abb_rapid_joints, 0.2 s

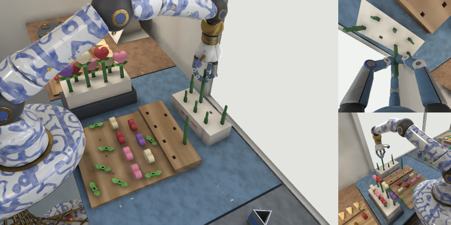R joints 1 57 1 52 -1 71 -90, 681 -11 183, 1 -1 -100, 1 100 -1, 5, tips 0 -9 146, 10 6 146, -10 6 146. Torso joints 588. Base. Camera 131 -592 792, 40 58 -71, 84 -54 4
MoveAbsJ [1.2,56.7,1.0,51.9,-1.4,71.0,-89.9], vmax, fine, tool0;
g_MoveTo 5.3;
Set_thumb [0.0,-9.0,146.1];
Set_index [10.1,5.5,146.2];
Set_middle [-10.0,5.8,146.1];
Set_torso [588.1];
Set_base [0.0,0.0,0.0];

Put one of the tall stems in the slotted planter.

MoveAbsJ [1.3,57.4,1.1,52.7,-1.5,69.4,-89.8], vmax, fine, tool0;
g_MoveTo 0.0;
Set_thumb [0.0,-6.0,144.2];
Set_index [4.1,3.2,143.4];
Set_middle [-4.7,3.1,143.3];
